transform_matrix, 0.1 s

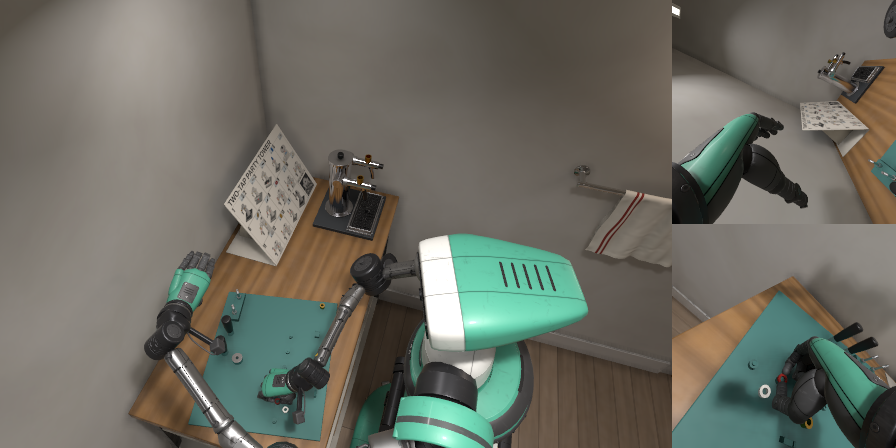R 439 120 793, 0 0 -100, 99 16 0, 4, tips 18 31 107, 18 58 109, 6 43 74, -10 40 66, -22 39 60. L 642 30 1162, 42 -50 -76, 14 86 -49, 96, tips 15 12 123, 21 -106 124, 4 -106 125, -13 -107 122, -28 -104 102. Base. Camera 169 501 2084, 18 -62 -76, -95 -30 2
right matrix: -0.159 0.987 0.003 0.439 0.987 0.159 0.004 0.120 0.003 0.003 -1.000 0.793; gripper: 0.004; thumb: 0.018 0.031 0.107; index: 0.018 0.058 0.109; middle: 0.006 0.043 0.074; ring: -0.010 0.040 0.066; little: -0.022 0.039 0.060
left matrix: -0.898 0.139 0.417 0.642 -0.100 0.859 -0.502 0.030 -0.428 -0.492 -0.758 1.162; gripper: 0.096; thumb: 0.015 0.012 0.123; index: 0.021 -0.106 0.124; middle: 0.004 -0.106 0.125; ring: -0.013 -0.107 0.122; little: -0.028 -0.104 0.102
base: 0.000 0.000 0.000

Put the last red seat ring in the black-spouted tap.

right matrix: -0.160 0.987 0.002 0.439 0.987 0.160 0.003 0.120 0.003 0.002 -1.000 0.793; gripper: 0.001; thumb: 0.018 0.034 0.105; index: 0.019 0.055 0.106; middle: 0.006 0.043 0.072; ring: -0.010 0.040 0.064; little: -0.021 0.039 0.058
